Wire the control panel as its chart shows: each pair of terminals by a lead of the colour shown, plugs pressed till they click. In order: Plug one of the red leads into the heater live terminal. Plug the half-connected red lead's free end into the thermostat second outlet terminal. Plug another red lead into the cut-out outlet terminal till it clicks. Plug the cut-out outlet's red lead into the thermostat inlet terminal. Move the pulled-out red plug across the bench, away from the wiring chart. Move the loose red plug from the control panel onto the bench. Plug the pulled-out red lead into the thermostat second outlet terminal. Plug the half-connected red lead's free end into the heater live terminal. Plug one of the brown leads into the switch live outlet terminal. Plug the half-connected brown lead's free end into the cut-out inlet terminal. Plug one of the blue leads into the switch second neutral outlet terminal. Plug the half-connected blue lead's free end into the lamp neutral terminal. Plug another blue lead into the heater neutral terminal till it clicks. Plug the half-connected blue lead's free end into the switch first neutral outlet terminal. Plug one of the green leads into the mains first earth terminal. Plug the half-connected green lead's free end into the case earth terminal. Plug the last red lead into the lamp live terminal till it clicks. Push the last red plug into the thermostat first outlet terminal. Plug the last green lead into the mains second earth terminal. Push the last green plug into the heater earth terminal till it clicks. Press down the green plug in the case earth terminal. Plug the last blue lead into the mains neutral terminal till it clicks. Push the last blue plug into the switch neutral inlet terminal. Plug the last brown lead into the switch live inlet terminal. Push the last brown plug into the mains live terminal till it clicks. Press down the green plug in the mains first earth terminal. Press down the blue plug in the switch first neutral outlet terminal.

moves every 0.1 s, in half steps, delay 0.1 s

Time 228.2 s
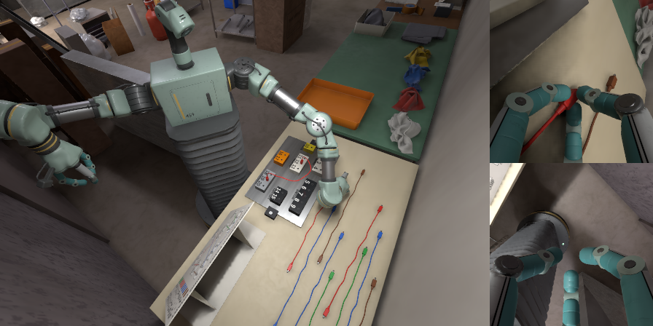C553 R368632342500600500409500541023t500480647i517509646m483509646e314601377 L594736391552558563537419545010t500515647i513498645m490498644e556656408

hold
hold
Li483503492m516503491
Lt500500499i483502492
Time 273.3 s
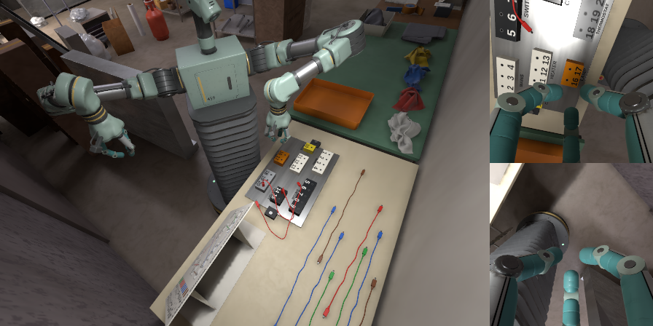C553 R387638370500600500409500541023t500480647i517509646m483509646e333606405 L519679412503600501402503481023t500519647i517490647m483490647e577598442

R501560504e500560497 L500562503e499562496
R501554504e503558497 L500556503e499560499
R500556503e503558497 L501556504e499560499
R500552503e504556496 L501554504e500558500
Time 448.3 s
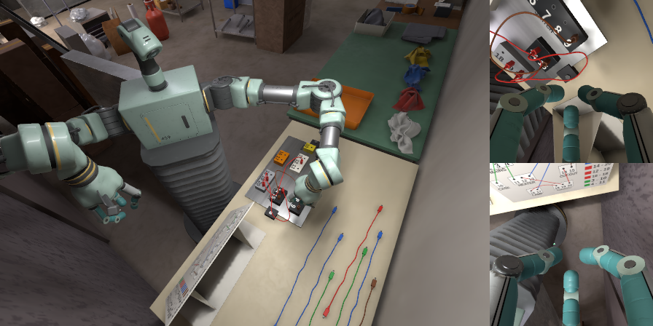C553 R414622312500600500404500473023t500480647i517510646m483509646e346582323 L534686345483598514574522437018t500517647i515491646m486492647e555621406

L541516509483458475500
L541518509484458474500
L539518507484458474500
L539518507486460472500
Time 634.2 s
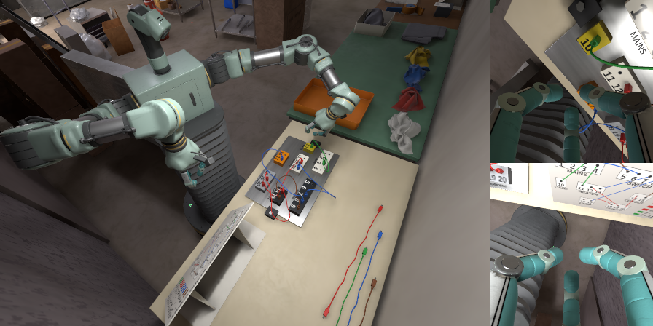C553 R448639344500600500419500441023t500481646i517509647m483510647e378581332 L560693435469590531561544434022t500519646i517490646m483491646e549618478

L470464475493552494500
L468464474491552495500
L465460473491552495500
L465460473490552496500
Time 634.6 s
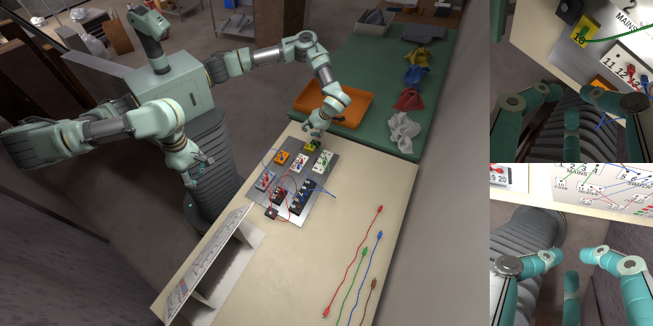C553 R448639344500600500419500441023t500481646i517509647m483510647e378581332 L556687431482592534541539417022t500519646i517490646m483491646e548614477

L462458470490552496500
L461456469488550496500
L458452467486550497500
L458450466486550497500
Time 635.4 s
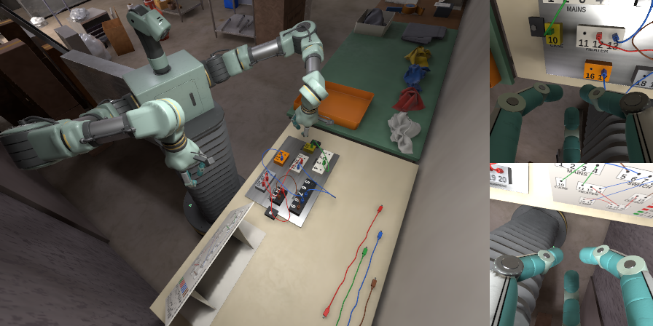C553 R448639344500600500419500441023t500481646i517509647m483510647e378581332 L544673420502597524491524403022t500519646i517490646m483491646e546605475

L443432452480548504500
L440428449479548507500
L437424446479546507500
L436422444478546509500
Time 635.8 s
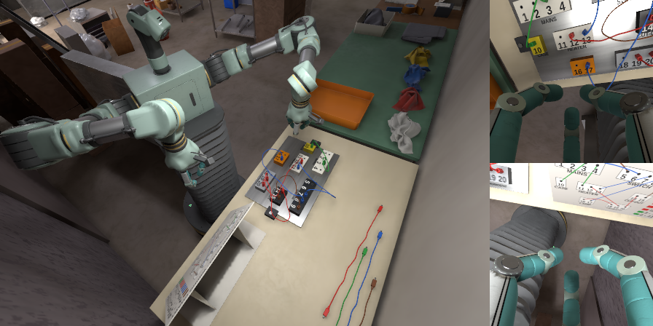C553 R448639344500600500419500441023t500481646i517509647m483510647e378581332 L537664413504599514468515406022t500519646i517490646m483491646e545601474

L438426445480540508500
L444432449482534509500
L455446460488524507500
L464458471492514506500
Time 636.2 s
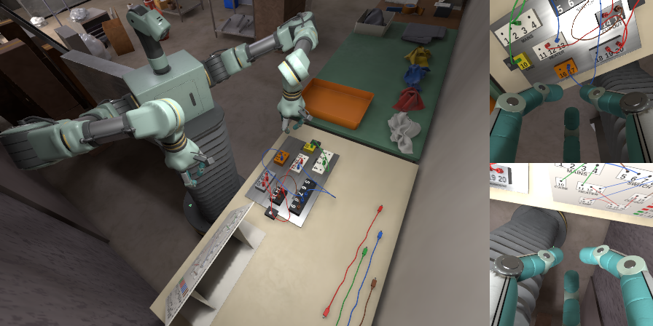C553 R448639344500600500419500441023t500481646i517509647m483510647e378581332 L528653404502600503448503414022t500519646i517490646m483491646e544596471

L478474483
hold
hold
hold
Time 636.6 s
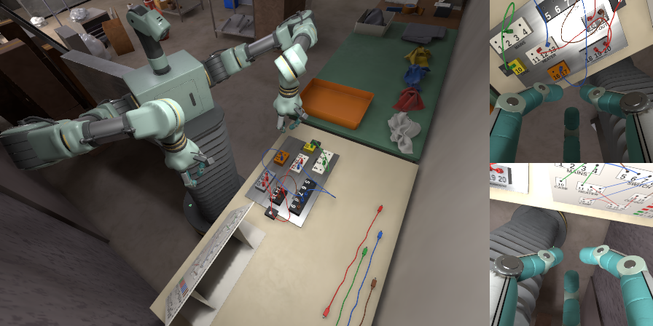C553 R448639344500600500419500441023t500481646i517509647m483510647e378581332 L525649401500600500445500417022t500519646i517490646m483491646e543594469

hold
hold
L496498502
hold
L497500503
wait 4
B501500497
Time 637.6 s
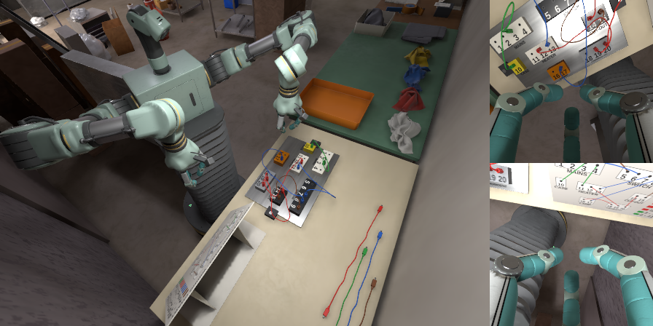C553 R448639344500600500419500441023t500481646i517509647m483510647e378581332 L525649401500600500445500417022t500519646i517490646m483491646e543594469

B504499489
B508497477
B512495465
L495498494 B516493454
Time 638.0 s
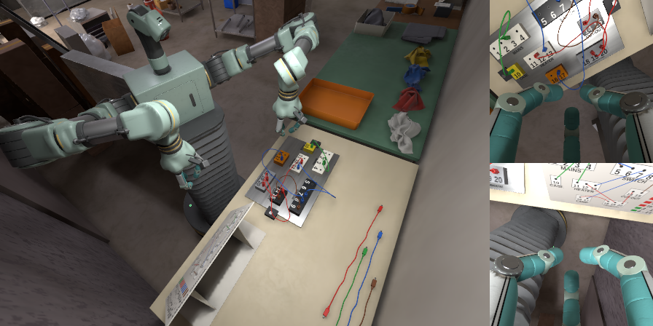C553 R443639339500600500416500446023t500481646i517509647m483510647e373581331 L523649392500600500440500420022t500519646i517490646m483491646e544594458

B519492443
B522491434
B524490427
B526489422
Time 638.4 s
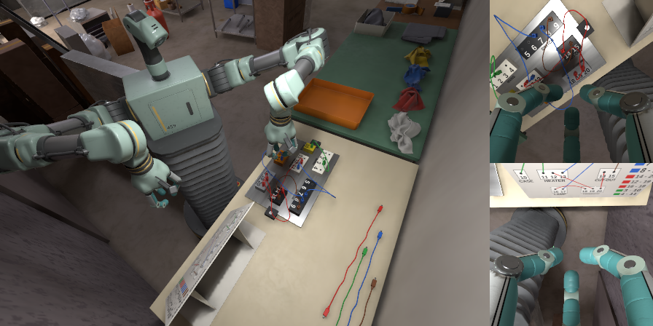C553 R427639326500600500409500460023t500481646i517509647m483510647e359581330 L514649367500600500428500430022t500519646i517490646m483491646e546594434

B527488419
B528488417
B528488417
B527488420
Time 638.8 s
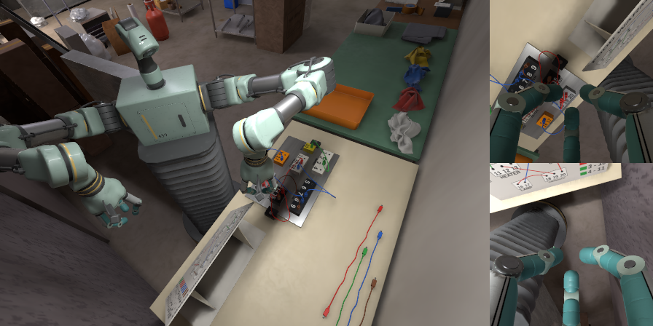C553 R401639314500600500402500482023t500481646i517509647m483510647e335581332 L494649333500600500414500448022t500519646i517490646m483491646e541594392

B525489425
B523490432
B520491440
B517493449
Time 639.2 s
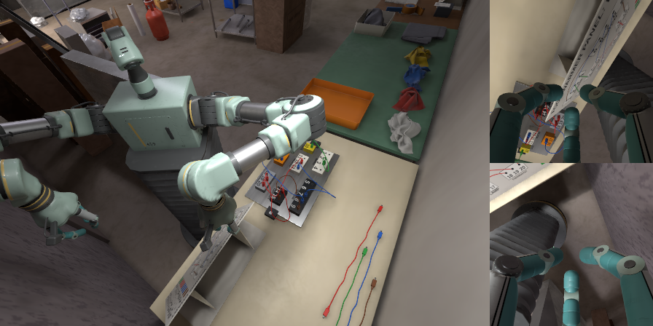C553 R372639307500600500400500504023t500481646i517509647m483510647e310581341 L467649304500600500405500469022t500519646i517490646m483491646e524594347

B514495460
B510497472
B505498485
hold
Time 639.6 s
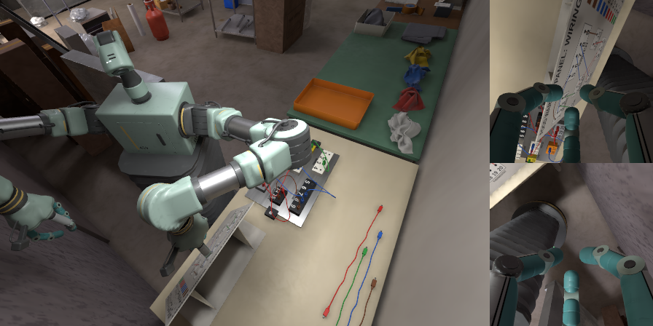C553 R361639306500600500401500513023t500481646i517509647m483510647e303581345 L456649295500600500403500477022t500519646i517490646m483491646e517594334

hold
hold
hold
hold
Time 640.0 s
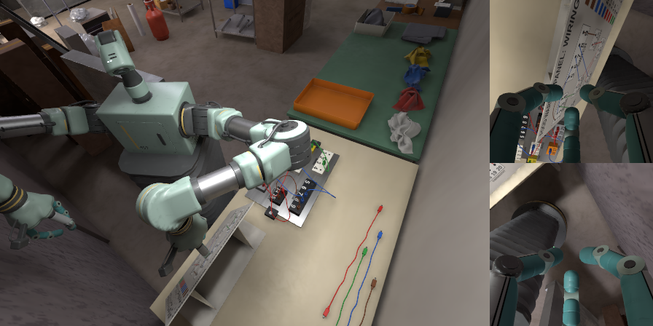C553 R361639307500600500401500513023t500481646i517509647m483510647e302581346 L456649296500600500403500478022t500519646i517490646m483491646e516594332

hold
hold
L498496504
hold
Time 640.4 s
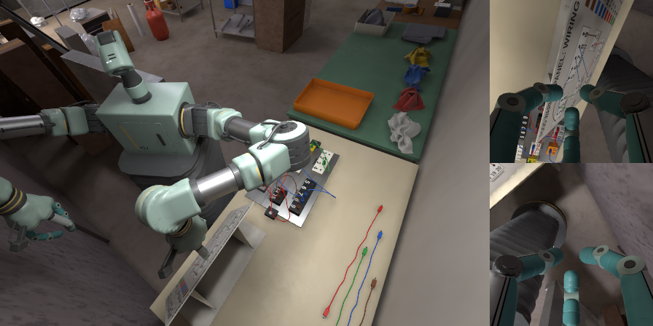C553 R361639306500600500401500513023t500481646i517509647m483510647e302581346 L456649295500600500403500478022t500519646i517490646m483491646e516594332

hold
hold
hold
L516498498499500502500
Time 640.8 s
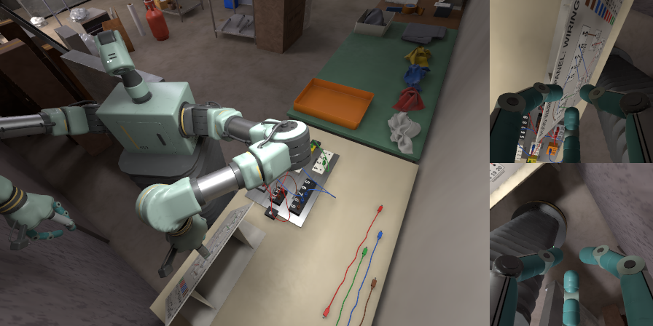C553 R361639307500600500401500513023t500481646i517509647m483510647e302581346 L456649295500600500403500478022t500519646i517490646m483491646e516594332

L536498494498498505500t500497499i495503498m504502498
L564498489497496512500t500501500i500501500m500499500
L586496484496494518500t500497499i496502498m504501499
L611496477494492524500t500501501i502499501m499499501
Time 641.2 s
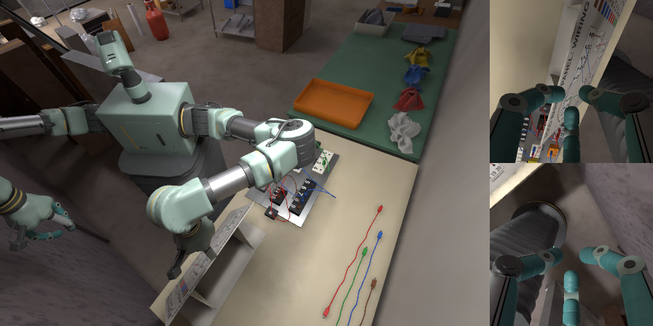C553 R361639306500600500401500513023t500481646i517509647m483510647e302581346 L461649294496600499403496477019t500519646i515492646m485491645e519596335

L628498474492490527500
L638500472491490529500m498499501
L640506471491488529500
L640516471490488528500
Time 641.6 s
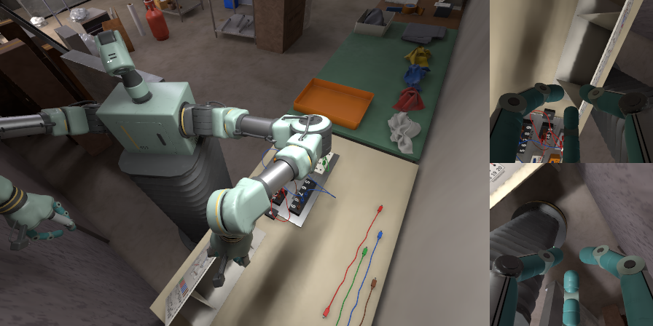C553 R361639307500600500401500513023t500481646i517509647m483510647e302581346 L484649289479598495406479472021t500519647i516491646m484491646e534606349

L638530472490486528500
L630550475490484528500
L622566476487484529500
L610586479487482529500
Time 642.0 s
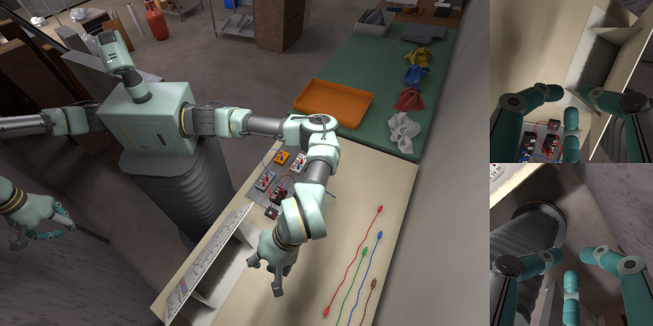C553 R361639306500600500401500513023t500481646i517509647m483510647e302581346 L502655284466593489413464467021t500519647i516491646m484491646e540614357

L600598481485480528500
L590610485486478527500
L583616487486476527500
L577618489484476526500
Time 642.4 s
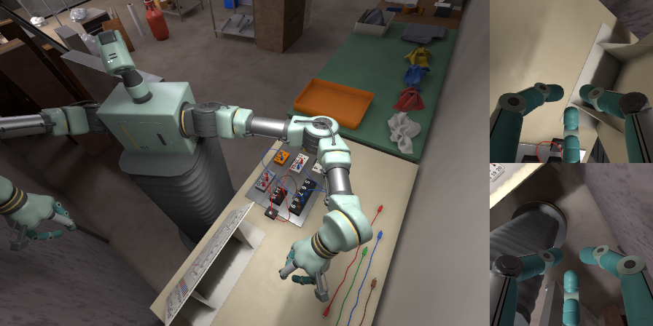C553 R361639306500600500401500513023t500481646i517509647m483510647e302581346 L519673280452585477425447461021t500519647i516491646m484491646e544624365

L576620488481472527500
L577620489481470527500
L577620489480466524500
L575618490480462524500
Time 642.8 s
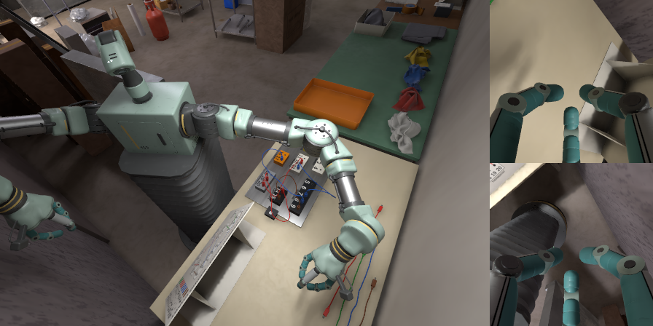C553 R361639307500600500401500513023t500481646i517509647m483510647e302581346 L529689277445575464438434457021t500519647i516491646m484491646e545628366

L571614488479458521500e488540468
L566608490478456519500
L561600490480456515500
L556590492479454513500
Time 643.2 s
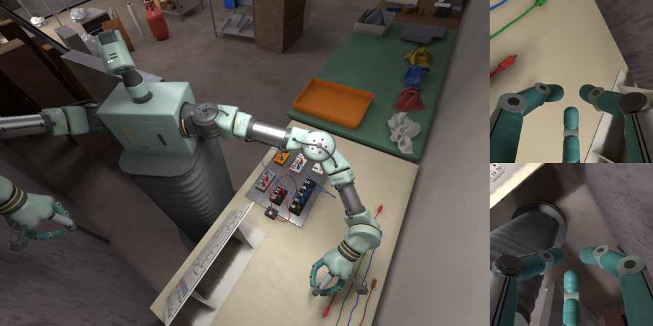C553 R361639306500600500401500513023t500481646i517509647m483510647e302581346 L542709274447563442459422453021t500519647i516491646m484491646e543636362

L549584493482454512500
L544576494483454510500
L539568496485456509500
L530556496489464506500
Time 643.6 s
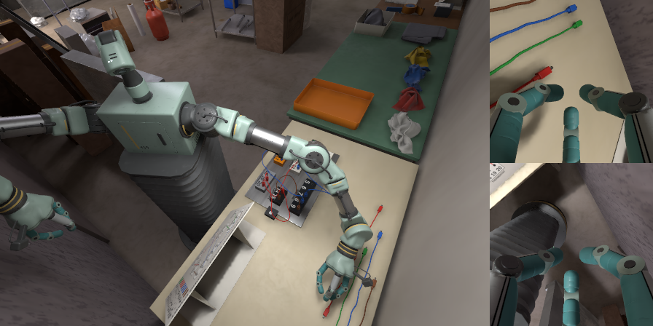C553 R361639307500600500401500513023t500481646i517509647m483510647e302581346 L549721273458555427474416452021t500519647i516491646m484491646e541643360

L525542498492474503500
L513524499
L506510501
hold
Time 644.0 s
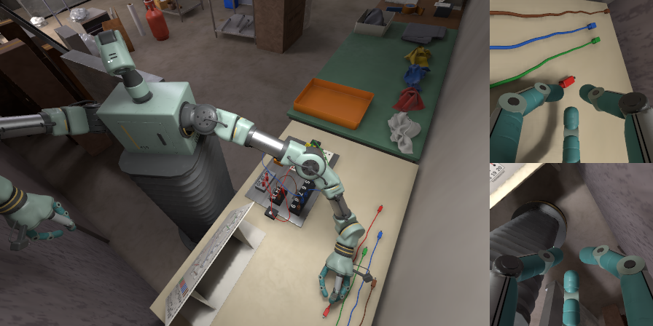C553 R361639306500600500401500513023t500481646i517509647m483510647e302581346 L554728272468551420482414453021t500519647i516491646m484491646e539650360

hold
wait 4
L495494502
hold
hold
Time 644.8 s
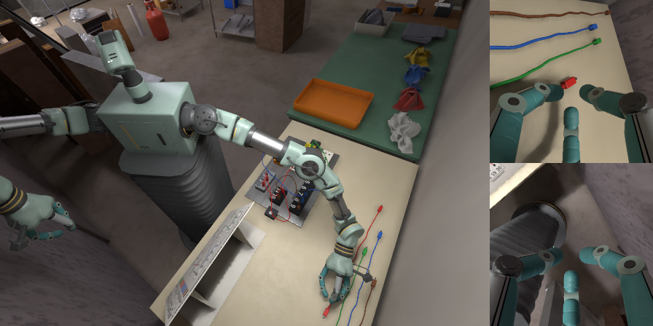C553 R361639306500600500401500513023t500481646i517509647m483510647e302581346 L554728272468550420482414453021t500519647i516491646m484491646e539651360

hold
hold
L493500486498500499500
L485508469
L477518453
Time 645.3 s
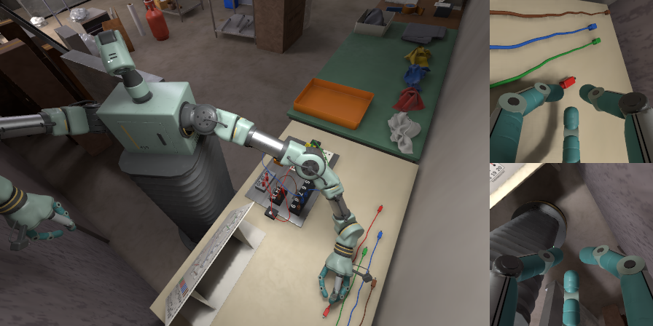C553 R361639307500600500401500513023t500481646i517509647m483510647e302581346 L554728271468550420482414453021t500519647i516491646m484491646e539651360

L475526447
L479530458
L487530475
L493520490
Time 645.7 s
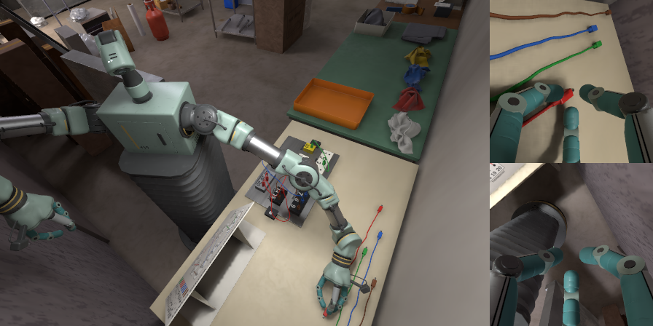C553 R361639306500600500401500513023t500481646i517509647m483510647e302581346 L550732263468550420482413453021t500519647i516491646m484491646e533658353

hold
L496504505
Li501497501
Lm500497501
